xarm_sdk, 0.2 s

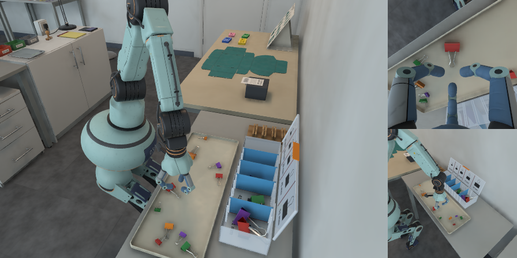R 255 -316 50, 1 0 -100, 90 44 0, 32, tips 0 -25 132, 21 12 132, -21 12 132. Base. Camera 443 -885 714, -19 79 -59, 97 23 0
arm.set_servo_cartesian([255.2, -315.8, 50.5, 179.8, 0.4, 116.3])
arm.set_gripper_position(193)
arm.move_thumb(0.0, -24.6, 132.3)
arm.move_index(20.7, 11.8, 132.0)
arm.move_middle(-20.7, 12.2, 132.1)
base.move(0.0, 0.0, 0.0)

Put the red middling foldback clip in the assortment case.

arm.set_servo_cartesian([256.1, -315.6, 23.5, 179.8, 0.4, 116.8])
arm.set_gripper_position(139)
arm.move_thumb(0.0, -19.6, 132.3)
arm.move_index(16.7, 9.8, 132.0)
arm.move_middle(-16.7, 10.2, 132.1)
base.move(0.1, 0.0, 0.0)
